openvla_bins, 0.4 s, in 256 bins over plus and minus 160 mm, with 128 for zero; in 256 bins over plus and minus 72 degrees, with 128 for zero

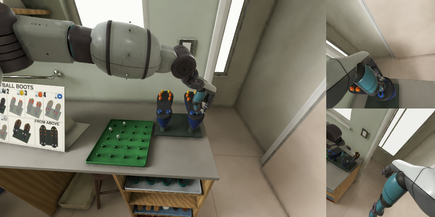R 449 -82 190, 0 81 59, 5 -59 81, 119, tips 21 -14 152, 30 130 154, 6 130 155. L 173 4 574, 1 81 59, -88 29 -38, 6, tips 21 -39 153, 24 -74 154, 9 -56 79. Base. Head 3 36. Camera 514, 0 -81 -59

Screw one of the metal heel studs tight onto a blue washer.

128 128 128 128 128 128 255 128 128 128 128 128 128 128 128 128 127 129 127 128 87 99 8 129 127 128 128 127 128 128 128 128 128 128 128 128 128
